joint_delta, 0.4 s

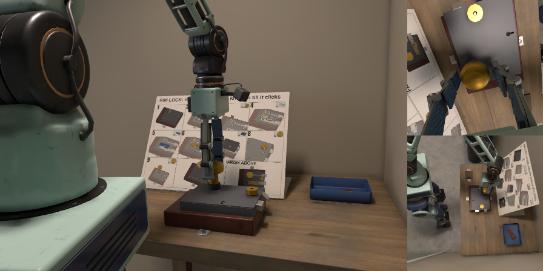R joints 5 27 -19 116 13 40 70, 433 -151 109, -1 1 -100, -98 21 1, 62. Torso joints 436. Base. Camera -299 -247 304, 97 15 -16, 15 -99 -5

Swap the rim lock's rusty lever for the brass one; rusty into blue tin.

R493479492497489524508500 B500500500
